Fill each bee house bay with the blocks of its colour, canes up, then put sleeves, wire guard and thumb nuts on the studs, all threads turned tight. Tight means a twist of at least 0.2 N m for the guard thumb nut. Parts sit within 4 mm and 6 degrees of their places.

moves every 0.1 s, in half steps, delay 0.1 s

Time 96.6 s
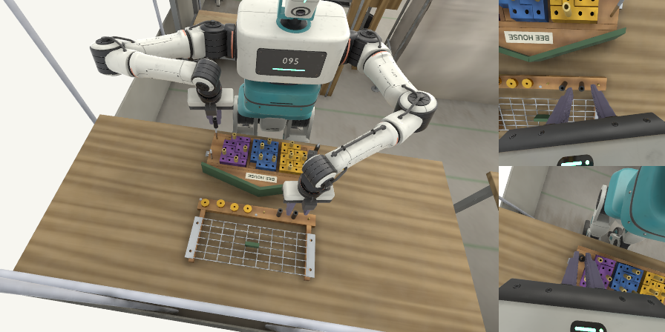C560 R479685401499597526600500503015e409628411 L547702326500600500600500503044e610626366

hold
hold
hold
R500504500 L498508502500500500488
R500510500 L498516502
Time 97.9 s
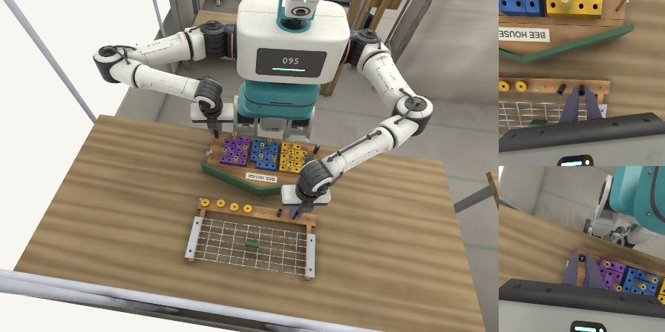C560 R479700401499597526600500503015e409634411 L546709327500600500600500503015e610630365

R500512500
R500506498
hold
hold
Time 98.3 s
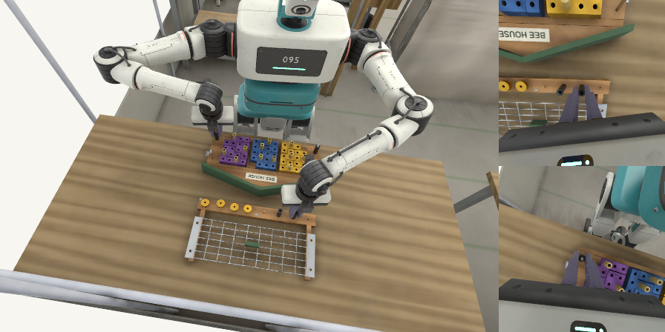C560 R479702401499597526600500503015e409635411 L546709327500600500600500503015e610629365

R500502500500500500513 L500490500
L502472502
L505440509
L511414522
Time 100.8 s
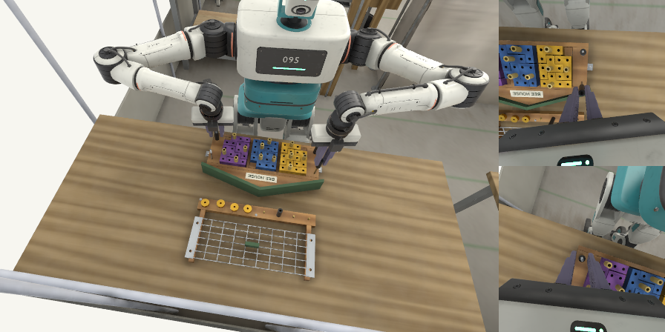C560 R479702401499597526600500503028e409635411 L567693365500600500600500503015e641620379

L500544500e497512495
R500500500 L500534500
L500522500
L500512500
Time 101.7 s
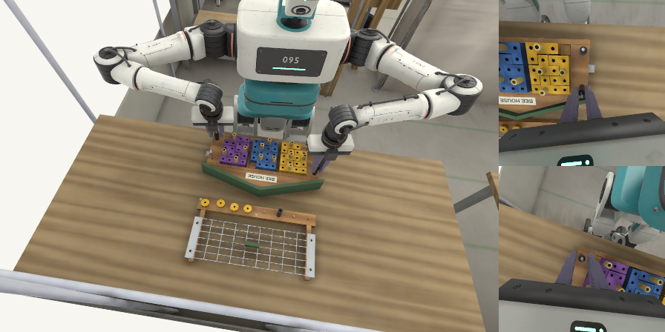C560 R479702401499597526600500503028e409635411 L567702365500600500600500503015e641623378

hold
hold
hold
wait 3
R500486500 L500484500
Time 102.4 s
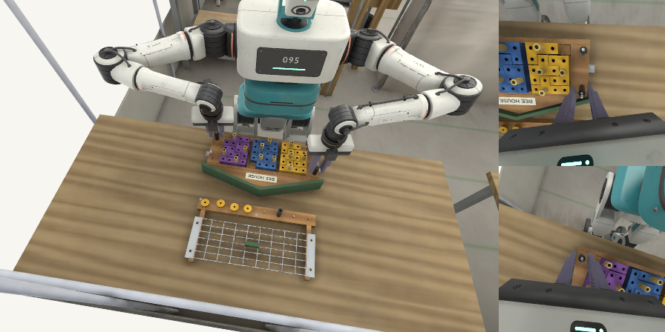C560 R479702401499597526600500503028e409635411 L567702365500600500600500503028e641623378

R500470498 L500466500
R503448494498500500500 L502444498500496500500
R510438487498500500516 L505432497500492500518
R525450470498500502500 L511444492500476500500
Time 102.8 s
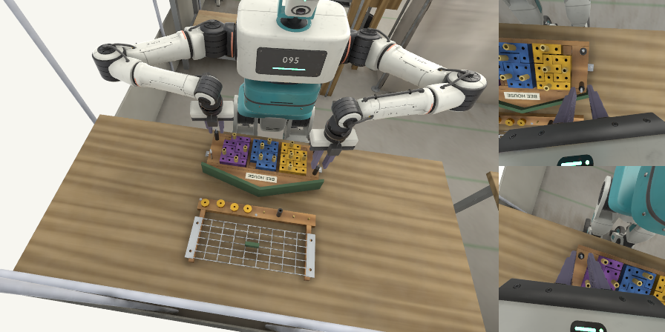C560 R480692400500597525600500503028e410631410 L568691365500600500600500506028e642618380

R541470450496500501500 L519466485500460500500e510480514
R557488426494500499500 L528486476500440500500e516486517
R567498410490500498500 L535496473500424500500e519494517
R572502404490500500500 L539500470502418500500e521500518
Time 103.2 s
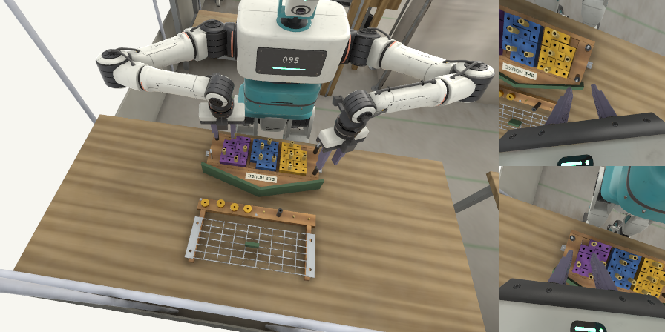C560 R489688388499598521600500503044e417628399 L573687361500600500591500540046e644616382

R574502403490500500500 L542500468500416500500e521500518
R575502401488500498500 L541500470500414500500e519500517
R575502399488500498500 L539500470500414500500e518498517
R575502399488500498500 L539500470500414500500e514498514
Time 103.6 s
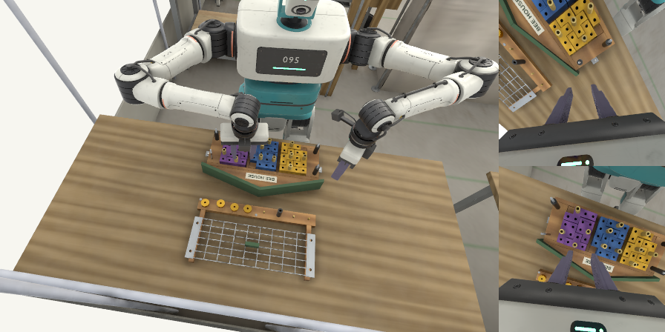C560 R505688367499599514600500503044e433626384 L581687355500600500549500587046e649616386

R575502401488500498500 L540500468500414498500e514500512
R575504401486500500500 L542500468500414498500e512500512
R573508400486500500500 L539500470500414500500e510500512
R568522408488500498500 L537500470498418500500e510498512
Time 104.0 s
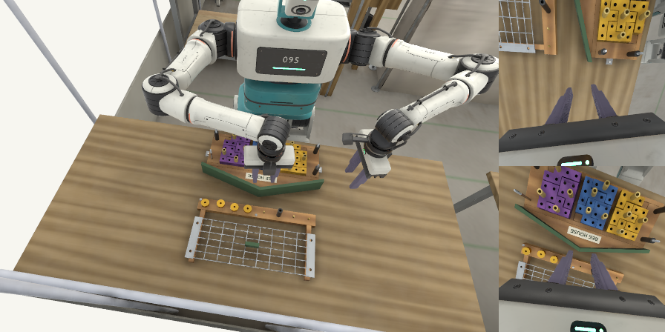C560 R522689345499600507600500503044e452626374 L590687348500600501486499599046e652616389

R560538418490500498500 L535502471498424500500
R542550438492500499500 L528508478500440500500
R529554460492500499500 L521514485500458500500
R511546480 L511518492500476500500
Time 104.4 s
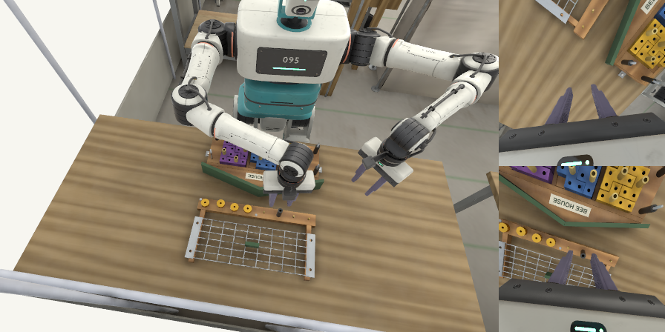C560 R534698329500600501600500503044e471631369 L597688342500600500437500577046e654617391

R503528492 L504520499500490500500
R500514498 L502514500
hold
R498500500
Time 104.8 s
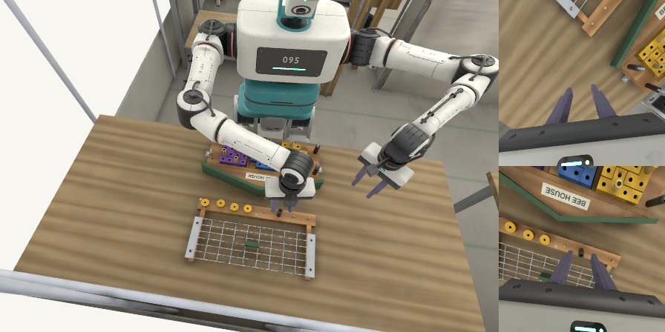C560 R535702328500600500600500503044e471633369 L598691342500600500433500574046e655618391

hold
R500500500500500500488
R498508500
R498516500
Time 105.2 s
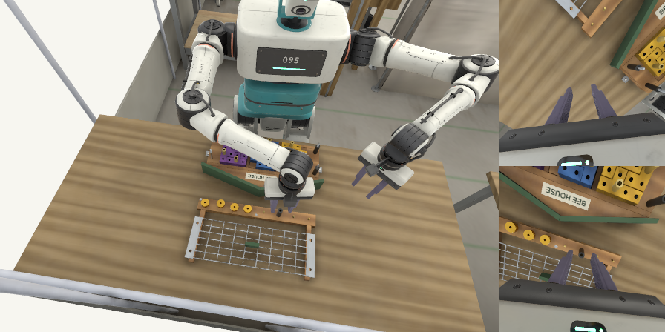C560 R534703328500600500600500503044e471633369 L598691342500600500433500575046e655618391

R498524500
R500526500
R500524500
R500518500
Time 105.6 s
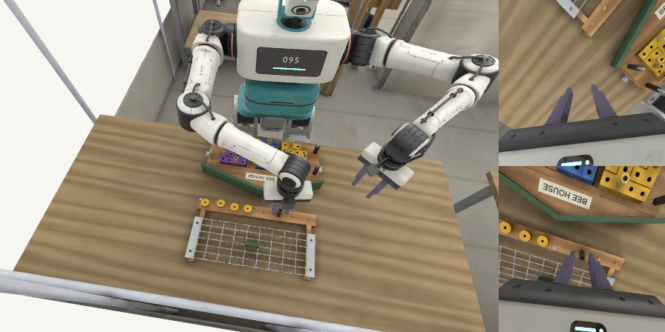C560 R534707328500600500600500503032e471635369 L598691342500600500433500575046e655618391

hold
hold
R500500500500500500468
hold
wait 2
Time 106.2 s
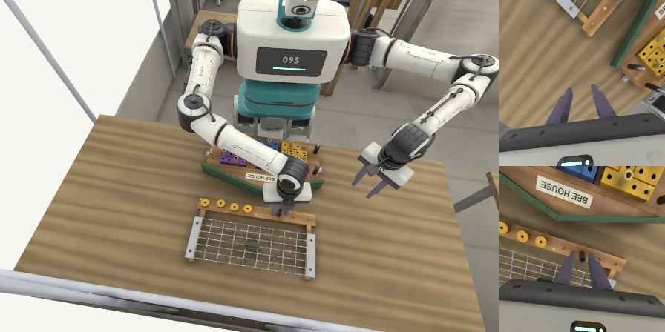C560 R534709328500600500600500503032e471636369 L598691342500600500433500575046e655618391

hold
hold
R500500500
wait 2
R500490500
R500478500
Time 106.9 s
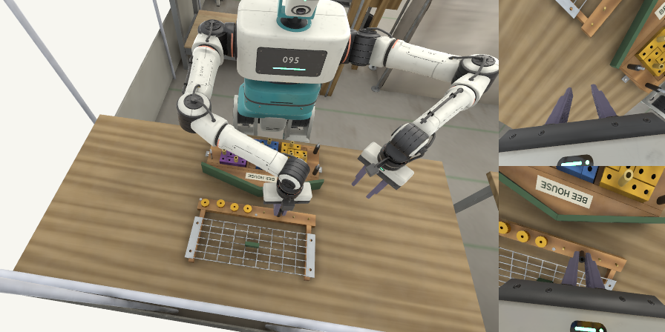C560 R534709328500600500600500503015e471636369 L598691342500600500433500575046e655618391

R495460503
R488446510
R470436525
R451430543
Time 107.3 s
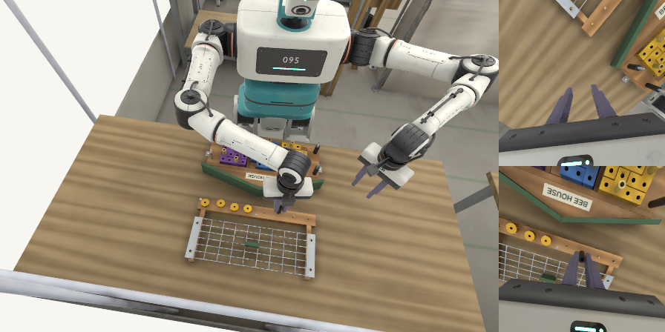C560 R532699330500600500600500503015e466630370 L598691342500600500433500575046e655618391

R430430560
R415434573
R408448578e400468545
R406462580
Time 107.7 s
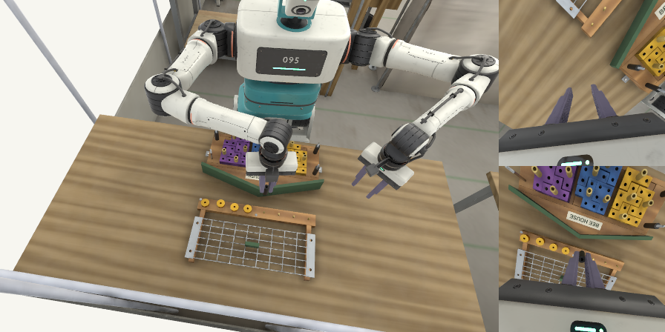C560 R519686341501600499600499503015e451624375 L598691342500600500433500575046e655618391

R406480582
R406494582
R406500582
R408500580
